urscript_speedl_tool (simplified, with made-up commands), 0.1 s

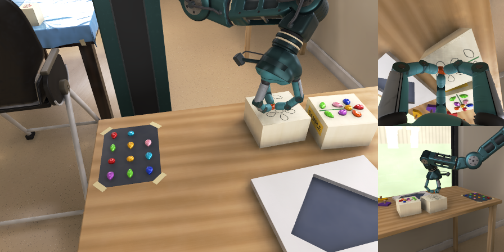R 183 444 584, -1 100 0, 78 1 62, 13, tips 0 -16 136, 13 7 136, -12 7 136. Base. Camera 1299, -3 64 76, 100 5 0

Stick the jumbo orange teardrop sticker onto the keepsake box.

speedl(in_tool([0.004, -0.002, 0.060, 0.00, 0.00, 0.00]), a=5)
rq_move(255)
set_thumb([0.000, 0.000, 0.000])
set_index([0.000, 0.000, 0.000])
set_middle([0.000, 0.000, 0.000])
set_base([0.000, 0.000, 0.00])
